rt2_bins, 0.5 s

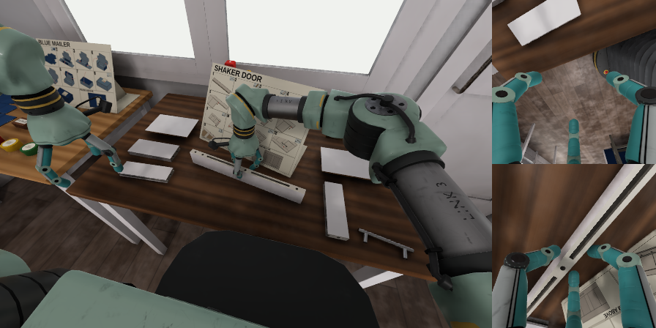R 498 124 51, -2 2 -100, 99 -11 -3, 45, tips 0 -31 147, 27 15 146, -26 15 147. L 302 444 197, -7 -2 -100, 16 -99 1, 104, tips 0 60 147, 52 -30 147, -52 -30 146. Base. Head 13 48. Camera 102 21 529, 65 15 -75, 23 -97 0

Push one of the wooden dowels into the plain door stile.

0 115 59 167 123 126 74 173 128 128 128 128 128 128 128 128 128 128 128 128 128 128 128 67 128 128 128 128 128 128 128 128 128 128 128 128 128 128
